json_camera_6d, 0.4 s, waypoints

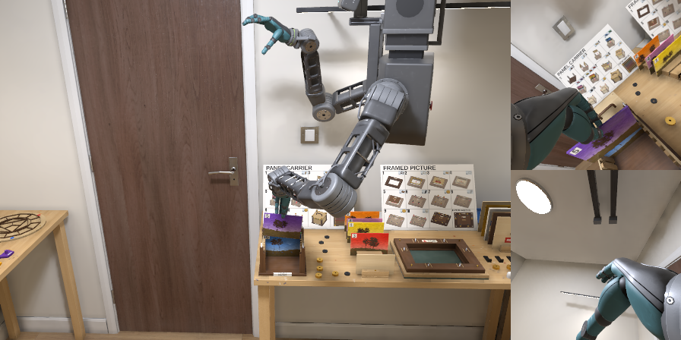R 4 -469 1586, -76 53 -38, -49 -85 -20, 96, tips 15 -12 123, 21 106 124, 4 106 125, -13 107 122. L 110 171 1765, -5 92 39, -16 38 -91, 1, tips 15 -39 125, 21 -55 126, 4 -54 125, -13 -53 121. Base. Camera 992, -3 -94 -35
{"right": {"position": [0.004, -0.469, 1.586], "rotation": [0.423, -0.037, -0.905, -0.493, -0.848, -0.195], "gripper": 0.096, "thumb": [0.015, -0.012, 0.123], "index": [0.021, 0.106, 0.124], "middle": [0.004, 0.106, 0.125], "ring": [-0.013, 0.107, 0.122]}, "left": {"position": [0.110, 0.171, 1.765], "rotation": [0.986, 0.107, -0.128, -0.160, 0.375, -0.913], "gripper": 0.001, "thumb": [0.015, -0.039, 0.125], "index": [0.021, -0.055, 0.126], "middle": [0.004, -0.054, 0.125], "ring": [-0.013, -0.053, 0.121]}, "base": [0.000, 0.000, 0.000]}

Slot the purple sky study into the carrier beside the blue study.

{"right": {"position": [0.004, -0.470, 1.586], "rotation": [0.421, -0.029, -0.907, -0.487, -0.851, -0.199], "gripper": 0.096, "thumb": [0.015, -0.012, 0.123], "index": [0.021, 0.106, 0.124], "middle": [0.004, 0.106, 0.125], "ring": [-0.013, 0.107, 0.122]}, "left": {"position": [0.110, 0.176, 1.769], "rotation": [0.986, 0.078, -0.148, -0.167, 0.385, -0.908], "gripper": 0.000, "thumb": [0.015, -0.044, 0.123], "index": [0.021, -0.053, 0.125], "middle": [0.004, -0.054, 0.125], "ring": [-0.013, -0.053, 0.121]}, "base": [0.000, 0.000, 0.000]}
